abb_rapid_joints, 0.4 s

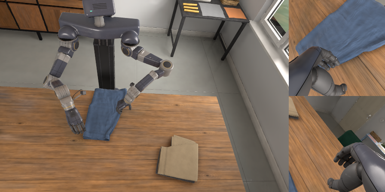R joints 18 65 -43 76 45 -73 4, 650 -58 1003, 17 13 -98, 84 49 21, 41, tips 15 19 124, 21 75 125, 4 75 126, -13 75 122, -27 78 109. L joints 54 85 -97 97 99 -72 -53, 429 201 864, 3 30 -95, 6 95 30, 49, tips 15 -15 124, 21 -77 126, 4 -80 125, -13 -80 122, -28 -80 110. Torso joints 531. Base. Camera 1148 185 2044, -58 11 -81, 2 99 12
T_ROB_R: MoveAbsJ [17.9,64.8,-43.4,76.0,45.5,-73.1,4.0], vmax, fine, tool0;
T_ROB_R: g_MoveTo 41.4;
T_ROB_R: Set_thumb [14.8,18.7,124.4];
T_ROB_R: Set_index [21.1,75.2,125.4];
T_ROB_R: Set_middle [3.8,75.0,125.5];
T_ROB_R: Set_ring [-12.5,75.4,121.8];
T_ROB_R: Set_little [-27.1,78.0,109.4];
T_ROB_L: MoveAbsJ [54.3,84.8,-96.6,97.1,99.0,-71.7,-53.4], vmax, fine, tool0;
T_ROB_L: g_MoveTo 48.8;
T_ROB_L: Set_thumb [15.0,-14.8,124.4];
T_ROB_L: Set_index [20.7,-77.4,125.5];
T_ROB_L: Set_middle [4.2,-79.9,125.5];
T_ROB_L: Set_ring [-12.7,-80.1,121.5];
T_ROB_L: Set_little [-27.7,-80.1,109.6];
Set_torso [530.6];
Set_base [0.0,0.0,0.0];

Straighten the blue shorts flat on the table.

T_ROB_R: MoveAbsJ [18.3,62.8,-44.1,77.0,43.6,-73.4,6.1], vmax, fine, tool0;
T_ROB_R: g_MoveTo 41.6;
T_ROB_R: Set_thumb [14.8,18.4,124.4];
T_ROB_R: Set_index [21.1,74.8,125.3];
T_ROB_R: Set_middle [3.8,74.6,125.5];
T_ROB_R: Set_ring [-12.5,75.0,121.8];
T_ROB_R: Set_little [-27.5,77.6,109.4];
T_ROB_L: MoveAbsJ [52.8,84.4,-94.9,93.7,99.4,-68.2,-42.9], vmax, fine, tool0;
T_ROB_L: g_MoveTo 39.4;
T_ROB_L: Set_thumb [15.4,-23.9,123.5];
T_ROB_L: Set_index [20.7,-70.8,125.0];
T_ROB_L: Set_middle [4.2,-75.8,125.4];
T_ROB_L: Set_ring [-12.7,-76.5,121.5];
T_ROB_L: Set_little [-27.7,-78.6,109.6];
Set_base [0.0,-0.1,0.0];
